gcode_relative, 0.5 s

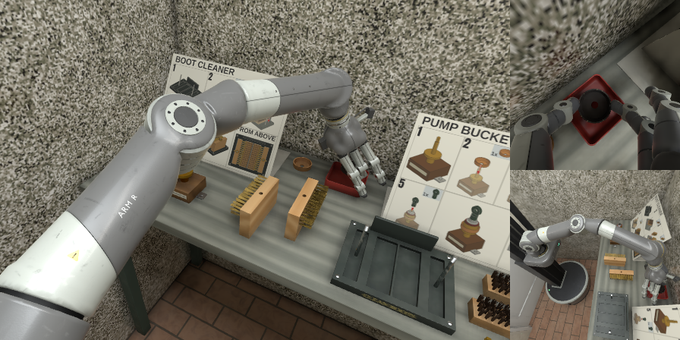R 901 -161 66, 36 -31 -88, -65 -76 0, 53, tips 0 -39 176, 30 94 176, 0 37 178, -30 96 176. Base. Camera 106 -239 586, 72 35 -60, 47 -88 6

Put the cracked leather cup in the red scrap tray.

G91 G1 X-0.4 Y-1.1 Z-36.7 A0.0 B0.0 C0.0 S37.5
